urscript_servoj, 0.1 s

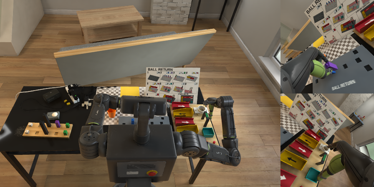R joints 1 56 29 112 61 -91 3, 403 -474 222, -2 0 -100, 100 1 -2, 96, tips 15 -12 123, 21 106 124, 4 106 125, -13 107 122, -28 104 102. L joints 78 1 -95 95 41 -93 100, 450 -93 134, 0 2 -100, -100 -8 0, 7, tips 15 -31 124, 15 -60 126, 6 -45 63, -10 -43 56, -22 -42 51. Torso joints 384. Base. Camera -448 56 1247, 70 -6 -71, -4 -100 5
servoj([0.0201, 0.9735, 0.5087, 1.9586, 1.0626, -1.5885, 0.0536]) # right
rq_move(0) # right
set_thumb([0.015, -0.012, 0.123]) # right
set_index([0.021, 0.106, 0.124]) # right
set_middle([0.004, 0.106, 0.125]) # right
set_ring([-0.013, 0.107, 0.122]) # right
set_little([-0.028, 0.104, 0.102]) # right
servoj([1.3641, 0.0206, -1.6551, 1.6655, 0.7236, -1.6302, 1.7414]) # left
rq_move(236) # left
set_thumb([0.015, -0.031, 0.124]) # left
set_index([0.015, -0.060, 0.126]) # left
set_middle([0.006, -0.045, 0.063]) # left
set_ring([-0.010, -0.043, 0.056]) # left
set_little([-0.022, -0.042, 0.051]) # left
set_torso([0.384])
set_base([0.000, 0.000, 0.0000])

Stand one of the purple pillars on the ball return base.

servoj([0.0209, 0.9739, 0.5076, 1.9608, 1.0624, -1.5893, 0.0561]) # right
servoj([1.2723, -0.0462, -1.6346, 1.5493, 0.6322, -1.5644, 1.6439]) # left
rq_move(255) # left
set_thumb([0.017, -0.046, 0.120]) # left
set_index([0.019, -0.046, 0.121]) # left
set_little([-0.021, -0.042, 0.051]) # left
set_base([0.000, 0.000, 0.0004])
